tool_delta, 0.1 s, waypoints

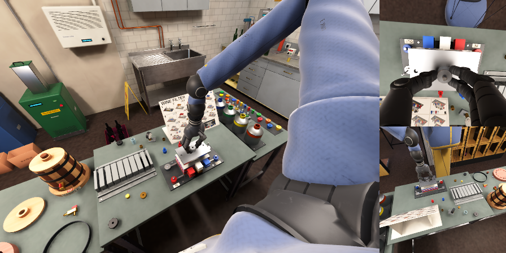R 18 602 493, -3 100 -1, -87 -3 -49, 22, tips 0 -22 176, 15 24 178, -15 22 177. Base. Camera 777, 0 67 74, 100 0 0

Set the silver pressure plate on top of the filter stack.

R500500504500500500486t500528487i500474489m500478492 B500500500
